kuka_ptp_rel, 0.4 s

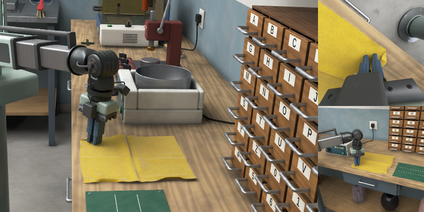R joints 9 97 94 126 -1 -103 79, 733 -108 15, -11 -1 -99, -99 -4 11, 10. Camera 1642 -1113 595, -54 77 -33, 81 59 6

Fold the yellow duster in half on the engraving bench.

PTP_REL {A1 0.48, A2 0.39, A3 -13.6, A4 -13.7, A5 0.76, A6 3.50, A7 -0.32}
GRIP(64.9)
